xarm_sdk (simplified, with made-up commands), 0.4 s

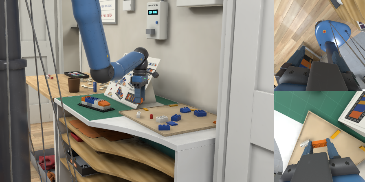R 510 -251 80, 0 0 -100, 100 7 0, 46. L 134 225 100, -9 -1 -100, 0 -100 1, 94. Base. Camera -1000 -957 451, 88 42 -19, 43 -90 1
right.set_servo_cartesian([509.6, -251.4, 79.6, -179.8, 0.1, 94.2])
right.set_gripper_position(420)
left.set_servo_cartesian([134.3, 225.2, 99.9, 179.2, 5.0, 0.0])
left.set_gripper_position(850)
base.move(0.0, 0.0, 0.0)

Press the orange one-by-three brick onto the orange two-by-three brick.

right.set_servo_cartesian([526.8, -134.2, 87.3, -180.1, -0.1, 86.7])
right.set_gripper_position(332)
left.set_servo_cartesian([134.3, 225.1, 99.9, 179.1, 5.0, 0.0])
